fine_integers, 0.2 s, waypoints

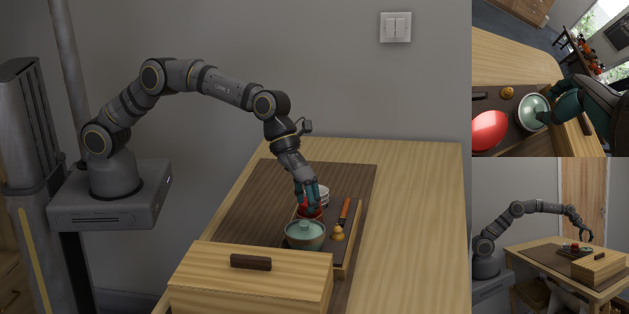R 573 -319 144, 1 4 -100, 47 -88 -3, 34, tips 13 16 105, 17 62 105, 4 62 105. Base. Camera 576 -1406 767, -12 90 -42, 99 9 -8
57332,-31919,14366,-30157,-7476,-334,3366,1294,1605,10471,1744,6227,10526,391,6234,10506,0,0,0

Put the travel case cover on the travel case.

54703,-35291,14834,-30753,-4004,-360,3367,1319,1663,10445,1741,6248,10529,393,6249,10508,-7,-5,1
